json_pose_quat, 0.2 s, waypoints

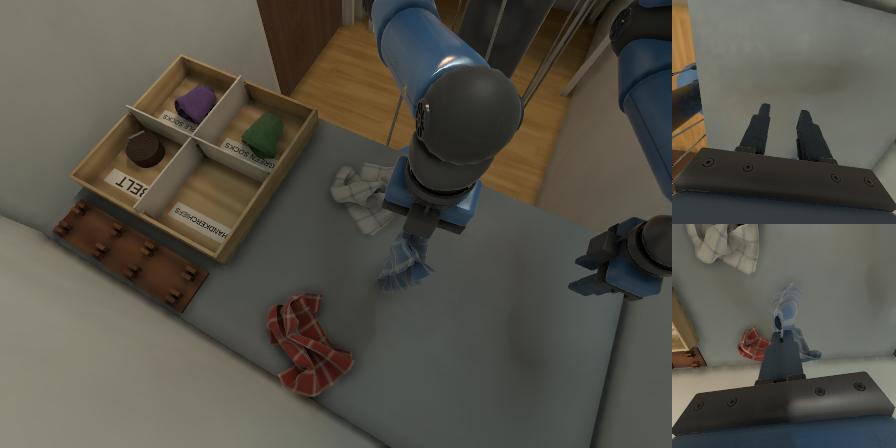R 474 42 289, 5 0 -100, -13 99 0, 2. L 371 312 186, 0 0 -100, 100 3 0, 36. Base. Camera 665 47 731, -31 -22 -93, -49 87 -4
{"right": {"position": [0.474, 0.042, 0.289], "rotation": [0.023, -0.065, 0.998, 0.000], "gripper": 0.002}, "left": {"position": [0.371, 0.312, 0.186], "rotation": [0.000, -0.696, -0.718, 0.000], "gripper": 0.036}, "base": [0.000, 0.000, 0.000]}

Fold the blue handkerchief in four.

{"right": {"position": [0.483, 0.017, 0.297], "rotation": [0.023, -0.047, 0.999, 0.000], "gripper": 0.001}}
